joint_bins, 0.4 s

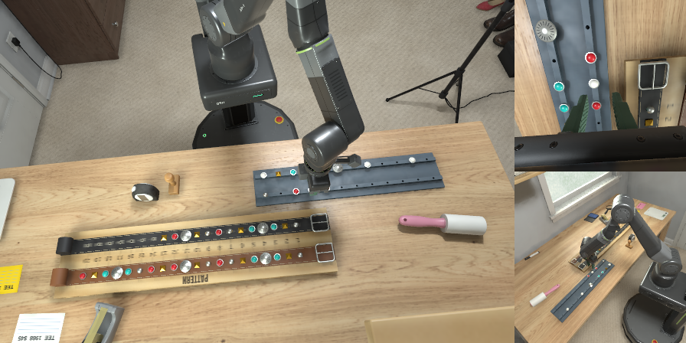R joints -23 48 89 0 44 -59, 543 137 87, 0 -1 -100, 99 -12 0, 33. Torso joints 450. Base. Camera 870 -47 928, -43 5 -90, 21 98 -5

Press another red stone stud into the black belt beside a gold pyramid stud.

111 143 121 128 120 145 76 128 128 128 128
